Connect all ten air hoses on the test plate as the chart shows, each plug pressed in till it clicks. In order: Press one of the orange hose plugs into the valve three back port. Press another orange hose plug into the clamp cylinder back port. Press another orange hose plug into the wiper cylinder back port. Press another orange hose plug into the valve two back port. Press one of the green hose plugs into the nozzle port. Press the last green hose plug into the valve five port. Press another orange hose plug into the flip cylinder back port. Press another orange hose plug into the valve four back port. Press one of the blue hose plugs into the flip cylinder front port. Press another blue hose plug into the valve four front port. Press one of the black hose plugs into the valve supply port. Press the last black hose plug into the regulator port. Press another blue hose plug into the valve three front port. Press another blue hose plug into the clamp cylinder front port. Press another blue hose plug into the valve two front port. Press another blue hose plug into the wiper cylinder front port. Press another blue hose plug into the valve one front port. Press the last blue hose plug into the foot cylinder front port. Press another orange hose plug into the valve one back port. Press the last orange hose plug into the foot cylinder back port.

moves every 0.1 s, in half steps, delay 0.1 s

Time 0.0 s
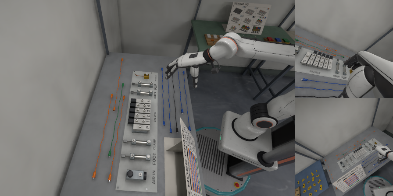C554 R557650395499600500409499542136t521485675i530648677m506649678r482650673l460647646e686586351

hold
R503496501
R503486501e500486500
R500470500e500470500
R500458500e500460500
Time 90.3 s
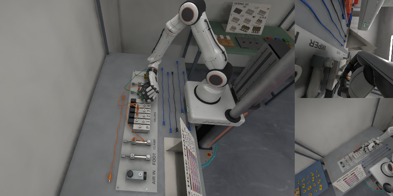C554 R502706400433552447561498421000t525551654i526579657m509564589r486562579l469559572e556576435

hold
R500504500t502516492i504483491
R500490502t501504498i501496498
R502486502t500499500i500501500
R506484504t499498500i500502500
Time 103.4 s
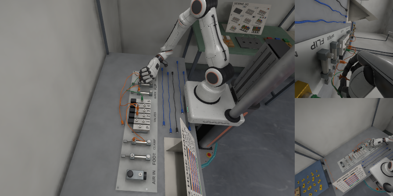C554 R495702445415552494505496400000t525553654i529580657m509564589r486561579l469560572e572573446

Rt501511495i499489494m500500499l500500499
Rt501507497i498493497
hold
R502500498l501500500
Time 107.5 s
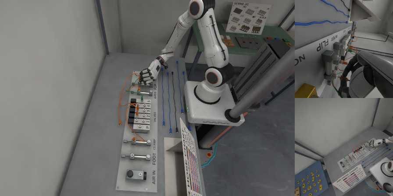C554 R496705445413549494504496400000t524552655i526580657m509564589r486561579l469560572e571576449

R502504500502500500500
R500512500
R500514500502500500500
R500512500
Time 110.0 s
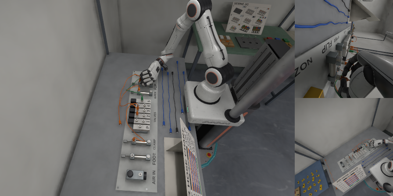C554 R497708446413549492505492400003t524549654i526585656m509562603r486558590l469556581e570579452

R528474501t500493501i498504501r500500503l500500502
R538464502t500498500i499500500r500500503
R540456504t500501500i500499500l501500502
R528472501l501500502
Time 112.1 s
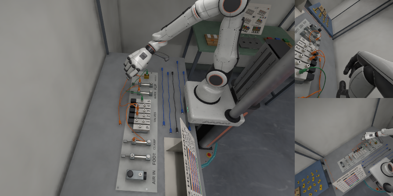C554 R480672412456589490450466421012t525543655i525591657m508562605r486557594l469556585e585554410

R453526392460528460500
R457534396464528460500
R461544394466528458500
R466556400468530459500
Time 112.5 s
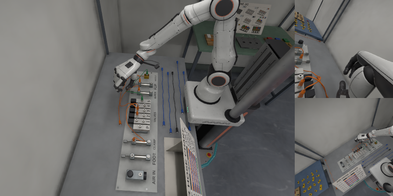C554 R471678388483594471424468444012t525543655i525591657m508562605r486557594l469556585e572558408

R474572407470532457500
R480586415472532455500
R487594437480528461500
R496596462485522469500
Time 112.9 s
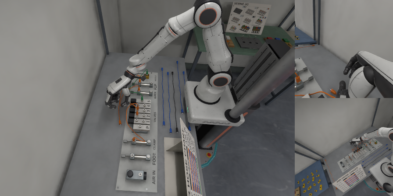C554 R466694367506588452406489468012t525543655i525591657m508562605r486557594l469556585e556567404

R503584480493516482500
R502564494496508494500
R504536500
hold
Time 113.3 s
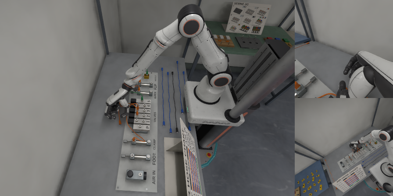C554 R466710363513583446403500477012t525543655i525591657m508562605r486557594l469556585e546574404

hold
R502500502
hold
hold
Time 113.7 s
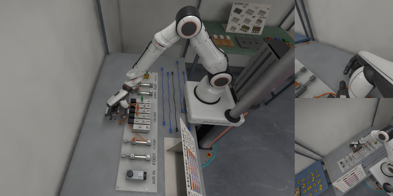C554 R466711363512584447403499477012t525543655i525591657m508562605r486557594l469556585e546574404

hold
R502500502
hold
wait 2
R504530502t500501500
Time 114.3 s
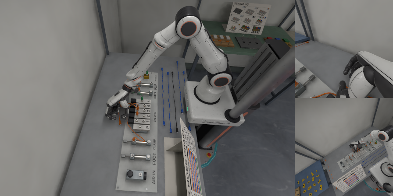C554 R466711363512584447403499477012t525543655i525591657m508562605r486557594l469556585e546574404

R504560504t500505498i500496498m500500499r500500498l501500499
R502558502t500503500i500498500m500499500r500500499l501500500
R506540500t500502500i500497499m500500499l501500499
R504522502t500507498i501492497m500500497r500500497l500500497
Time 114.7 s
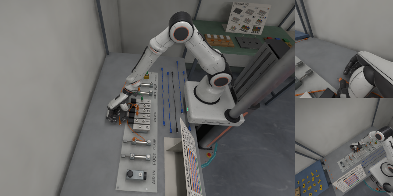C554 R466722364513584447403500477006t525547654i525589656m509561605r486557593l470556584e539582405

R502514502t501514494i502486493m500500495r500500496l500500496
R494506500t501512495i502488495m500500495r500500496l501500496
R484500497t499493503i499504503m500500503r500500503l500500503
R480500495t499492503i499505504m500500503r500500503l500500503
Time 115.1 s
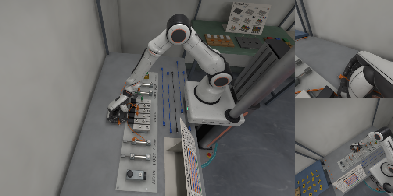C554 R465724364512584447403499477000t525552652i526583654m509562600r486557590l470556581e538583405

R482500495t499491503i499506504m500499504
R490500498t500497501i500502501m500501503r500500501l500500501
R500504500t500501500
Ri500499499
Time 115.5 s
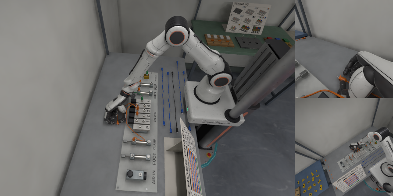C554 R462724363512584447403499477009t525545655i525588657m509562605r486557593l469556584e537585404

hold
hold
Rt499501500
Rt499502500i500497500
Rt499504500i500495500
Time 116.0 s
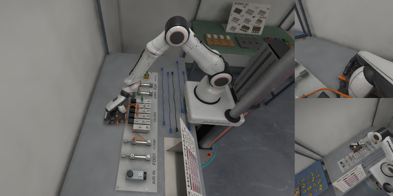C554 R462724363512584447403499477007t525546654i525587657m509562605r486557593l469556584e537585404

R502502500500500500500t499504500
Rt499504500i500495500
Ri500495500
Rt499503500
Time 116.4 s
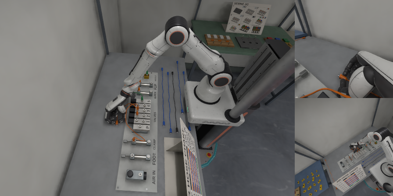C554 R462724363512584447403499477001t525550655i526582657m509562605r486557593l469556584e537585404

Rt500503498i501496498m500500498r500500499l501500499
Rt501508496i502492495m500499495r500500496l501501496
Rt501513493i503487492
Rt501512494i502488493m500500495r500500496l501501496
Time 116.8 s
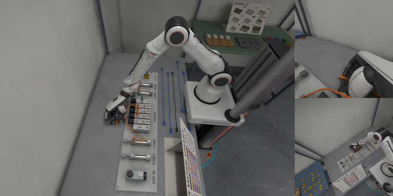C554 R462725363512584447403499477000t525552653i527580656m509561601r486557590l470557581e537585404

Rt501513495i502487494m500500495r500500496l501501497
Rr499500496l500501497
Rm500500496r499501496l500501497
Rm500500496r500501496l500501497
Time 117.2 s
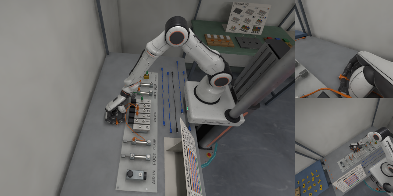C554 R462725363512584447403499477000t525552653i526580656m509562596r486557586l470558577e537585404

hold
Rm500500496r500501496l500501497
hold
R502494500m500501497r499501497l500501497
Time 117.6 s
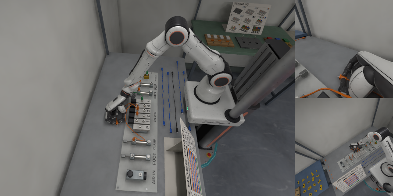C554 R462725363512584447403499477000t525552653i526580656m509562591r486558581l469559574e537585404

R502464500
R502428500502496504500t502511496i502489494m500502498r499502499
R504392504505486516500t502509496i502491495
R508376506511476529500t501512495i502488494r500502499
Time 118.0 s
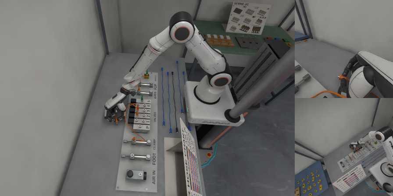C554 R462711363510585449404494473000t525552654i527580656m509564589r485560580l469560572e544576404

R516378511514468539500t502513494i502486493
R521392515516460543500t502514494
R525412517518456543500t502514494i502486492
R527426519520456541500
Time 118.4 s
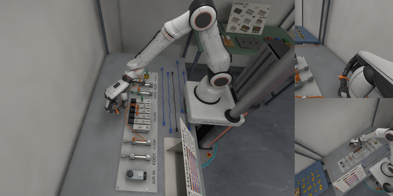C554 R465688367493592462421471446000t524552654i526579657m509564589r486561579l469560572e561563404

R531440521520456541500
R533450525520456541500
R535458526520456541500
R537466528520456539500
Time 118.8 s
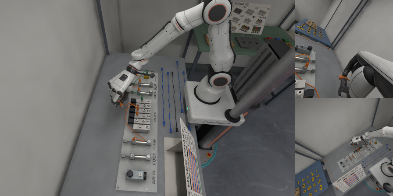C554 R471677372473592472453462420000t524552654i526579656m509564589r486561579l469560572e571558405

R537474528520454539500
R539480530520454539500
R541490530520456539500
R541496530518454539500
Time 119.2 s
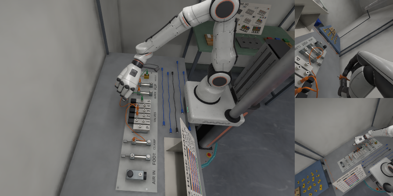C554 R478672378454585475494469405000t524552654i526579656m509564589r486561579l469560572e577556407

R541504532516452539500
R543512534514452539500
R544522536512450539500
R542534536508450538500
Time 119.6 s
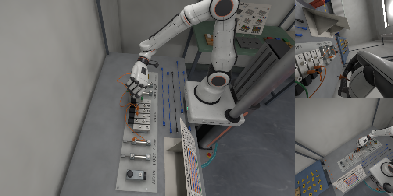C554 R487674385440572464536484408000t524552654i526579656m509564589r486561579l469560572e576556410

R540554536502448536500
R537572534497450532500
R527584523493458524500
R515586513493470514500
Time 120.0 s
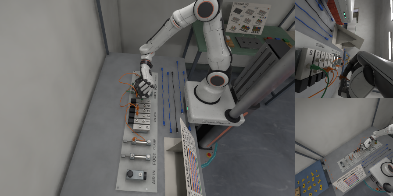C554 R494687390441555441568495427000t524552654i526579656m509564589r486561579l469560572e561566422

R508574504496484506500
R506558502
R504532500
hold
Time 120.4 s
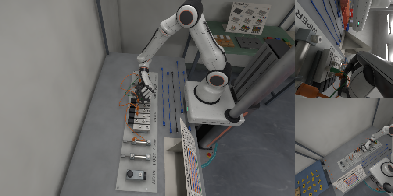C554 R495700390444552435574495432000t524552654i526579656m509564589r486561579l469560572e552576427

hold
R504498500502500500500t502510496i502489495
Rt501506498i501493497
hold
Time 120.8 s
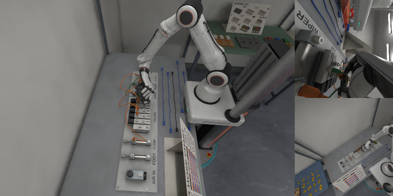C554 R495700390444553436573496432000t524552654i526580657m509564589r486561579l469560572e552575427

hold
R502508500500500506500
R502518500498500510500
R504518500498500508500
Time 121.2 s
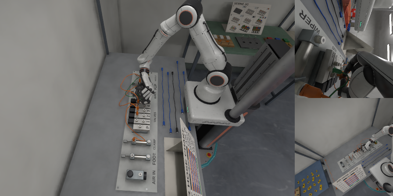C554 R495702390442550436574498432000t524552654i526580657m509564589r486561579l469560572e551576428

R502512500
R502510500
R502510500
R502508500t502509497i502491496
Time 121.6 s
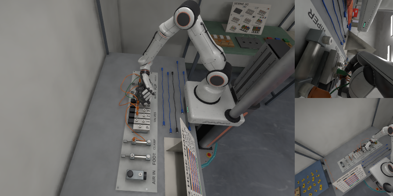C554 R495704390441549435574499432000t523552654i526579657m509564589r486561579l469560572e550578429

Rt502510496i502490495
Rt503512495i503488494
Rt503513494i503486493
Rt503515493i502485492
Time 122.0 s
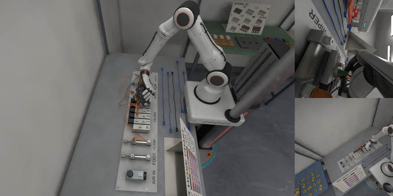C554 R495704390441549435574499432000t523552655i527580658m509564589r486561579l469560572e550578429

Ri502484491
hold
Rt504516492
Rt504517491i501482489l500500501
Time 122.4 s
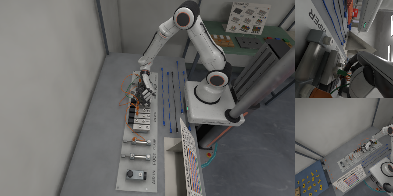C554 R495704390441549435574499432000t523553655i529580658m509564589r486561579l469560572e550578429

R500504504498500498500t505524487i502476484m500500501r500501500
R502508508496500496500t505525486i501475483
R500512508496500496500i499475483
R500514502i504474483l501500500
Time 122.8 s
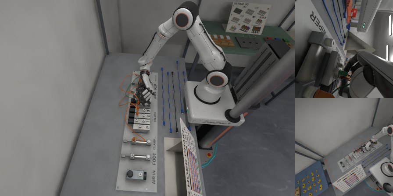C554 R496705391443549434574496433000t520553655i526580658m509564589r486561579l468560572e548580430

R500518500
R500520500
R500518500500502500500
R500510500
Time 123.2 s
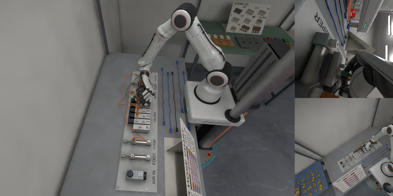C554 R496707391443549434574496433000t520553654i526580658m509564589r486561579l469560572e547581431

hold
hold
R500500500t507523487i505475484r499500500
R500492500t506514492i503485490m500500503r499499502l501498503
R502490502t504499498i500500496m500499508r500497509l502495506
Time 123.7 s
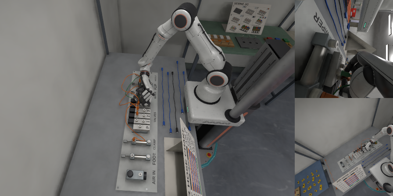C554 R496707391443550435573496432000t521553655i526580658m509564590r486561579l469560572e548581430

R506488506t503492500i499508498m500498514l501497510
R513480515t502492500i499509499m500498513l501498508
R519474521t501492501i499508501r500500503l500500505
R525464527i499502500r500500503l500500503
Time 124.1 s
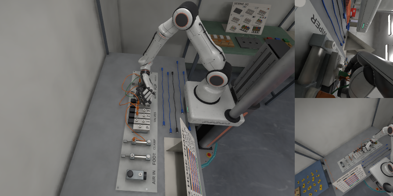C554 R497704393442549435573496432008t525546654i525588656m509561604r486558588l470556582e551578431

R529458529t500498500r500500503
R521470521i500499500r500500503
R508490506t499501500r500499502
Rr500499502
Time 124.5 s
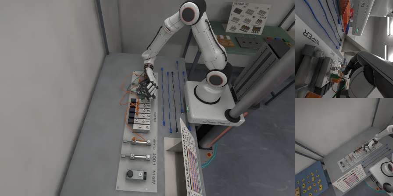C554 R502697398442549435573496432011t525543655i525589656m509561605r486558592l469556585e556574432

Rt499502500
hold
R502488500t499496500i499505500
R502464500t499488500i499510500
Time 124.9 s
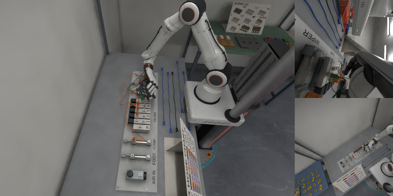C554 R501697398442549435573496432009t524544655i525589657m509561605r486557593l469556585e556574431

R498440496504496502500t499485499i499511500
R488426489512488505500t499487499
R479430481516480505500t500497500
R473452477518474499500t500503500
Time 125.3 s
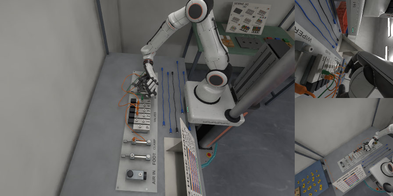C554 R500684397445552435577501436031t523529654i524600657m509561605r486557593l469556585e564565423

R477476479516476495500
R488490489
hold
hold
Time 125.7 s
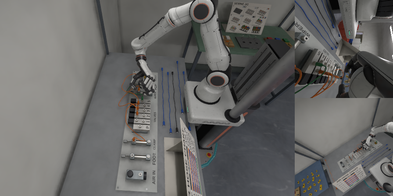C554 R496680393455560433585505447027t523533654i524600657m509561605r486557594l469556585e563565419

R502500500500500500500
hold
hold
hold
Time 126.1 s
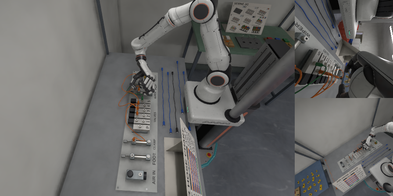C554 R496680393455559433585505447027t523533654i524600657m509561605r486557594l469556585e563565419

hold
R504498498
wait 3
B499499500
B496495500
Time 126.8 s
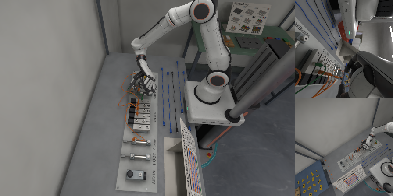C554 R497680393455559433585505447027t523533654i524600657m509561605r486557594l469556585e563565419

B492488500
B487481500
B482474500
B477468501
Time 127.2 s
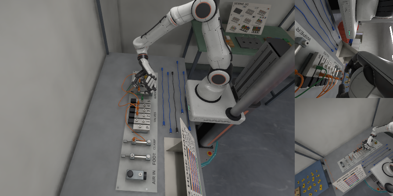C554 R501680399455560433585505447027t523533654i524600657m509561605r486557594l469556585e569565427

B473463501
B470458500
B467453500
B464448500
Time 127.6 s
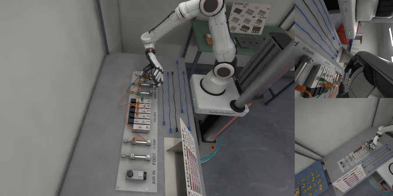C554 R514680415455560433585505447027t523533654i524600657m509561605r486557594l469556585e583565444

B462445500
B461445500
B460445500
B460443500
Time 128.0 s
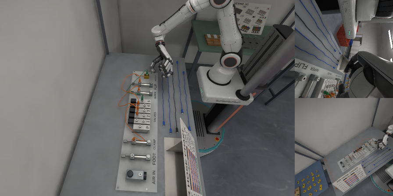C554 R532680439455560433585505447027t523533654i524600657m509561605r486557594l469556585e601565468

B461444500
B462445501
B463448501
B465451500
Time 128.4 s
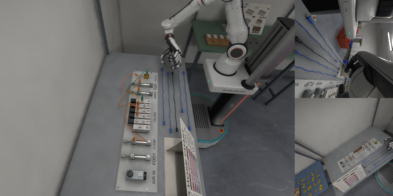C554 R551680462455559433585505447027t523533654i524600657m509561605r486557594l469556585e619565490

B468455500
B472461500
B476466500
B481473500
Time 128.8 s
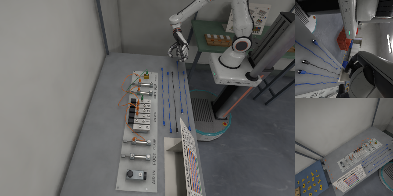C554 R565680480455559433585505447027t523533654i524600657m509561605r486557593l469556585e632565508

B486479500
B490486500
B495493500
hold
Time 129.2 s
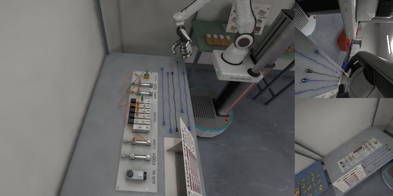C554 R571680488455559433585505447027t523533654i524600657m509561605r486557593l469556585e637565514

hold
hold
hold
R500498498502498498500
